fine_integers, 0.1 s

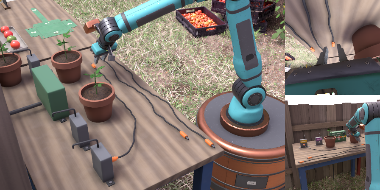R 686 -415 874, 0 -52 -85, 100 0 0, 30. Camera 1392 872 1661, -49 -66 -57, -79 61 -2
68635,-41491,87446,19070,19094,-5347,2962

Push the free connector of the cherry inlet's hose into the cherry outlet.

68691,-46303,85249,20075,18265,-5633,2962
